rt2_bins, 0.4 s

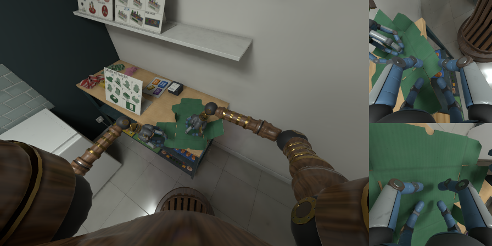R 616 1 32, -2 40 -91, 69 67 28, 58, tips 0 -38 178, 40 0 179, 0 40 179, -39 0 179. L 501 203 58, 3 -71 -70, -100 -4 0, 60, tips 0 40 179, 39 0 179, 0 -40 179, -39 0 179. Base. Head 5 55. Camera 104 7 858, 57 5 -82, 9 -100 0

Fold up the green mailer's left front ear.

0 128 128 128 128 128 128 161 128 128 128 128 128 128 128 128 128 127 127 128 132 119 105 89 128 123 177 128 128 128 128 128 128 128 128 128 128 128 128 128 128 128 128 128
